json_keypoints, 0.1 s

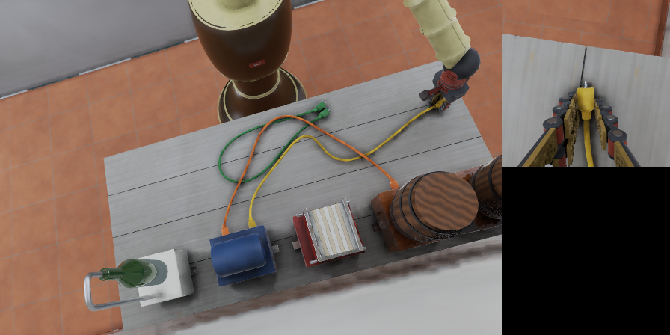R 563 545 27, -3 21 -98, 99 16 1, 21. Base. Camera 943 -71 1119, -31 -5 -95, 26 96 -14
{"arm": {"points": [566.2, 520.3, 144.1, 542.2, 541.8, 26.7, 583.1, 548.6, 26.9]}, "base": [0.0, 0.0, 0.000]}

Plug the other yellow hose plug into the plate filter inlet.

{"arm": {"points": [566.4, 520.7, 149.3, 552.8, 543.9, 32.0, 572.8, 547.3, 32.1]}}
